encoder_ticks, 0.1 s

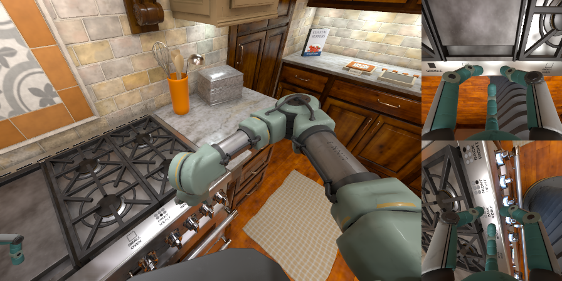R joints 88 19 -102 128 96 -109 -19, 419 -43 85, 36 -2 -93, -90 24 -36, 34, tips 0 -25 146, 22 13 146, -22 12 147. L joints 117 85 -118 137 -123 106 -12, 300 379 139, 1 0 -100, 86 -50 0, 36, tips 0 26 147, 23 -13 147, -23 -13 147. Torso joints 462. Base. Head -14 41. Camera 107 -18 591, 73 -19 -66, -25 -97 0
3053,2262,883,3503,3142,806,1830,34,0,-25,146,22,13,146,-22,12,147,3380,3011,709,3612,649,3254,1917,36,0,26,147,23,-13,147,-23,-13,147,462,0,0,2048,1885,2518

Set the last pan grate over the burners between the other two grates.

3032,2415,859,3626,2999,773,1764,34,0,-25,146,22,13,146,-22,13,147,3378,3010,707,3612,648,3252,1918,36,0,27,147,24,-13,147,-23,-13,147,463,0,0,2048,1885,2518
